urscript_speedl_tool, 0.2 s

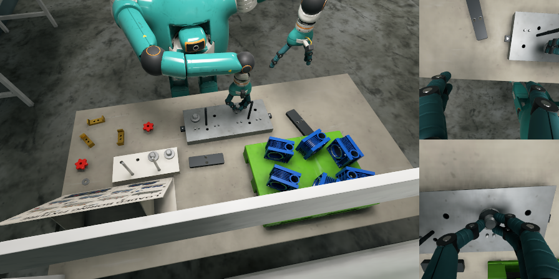R 111 742 597, 0 100 0, 98 0 18, 11, tips 0 -14 144, 12 15 147, -12 12 146. L 319 601 707, 0 100 0, -99 0 -17, 126, tips 0 75 145, 12 -74 147, -12 -74 147. Base. Camera 822, -1 87 50, 100 1 0

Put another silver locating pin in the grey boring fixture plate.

speedl(in_tool([-0.002, -0.002, 0.031, 0.00, 0.00, 0.00]), a=5) # right
rq_move(255) # right
set_thumb([0.000, 0.000, 0.000]) # right
set_index([0.000, 0.000, 0.000]) # right
set_middle([0.000, 0.000, 0.000]) # right
speedl(in_tool([0.000, 0.000, 0.000, 0.00, 0.00, 0.00]), a=5) # left
rq_move(0) # left
set_thumb([0.000, 0.000, 0.000]) # left
set_index([0.000, 0.000, 0.000]) # left
set_middle([0.000, 0.000, 0.000]) # left
set_base([0.000, 0.000, 0.00])
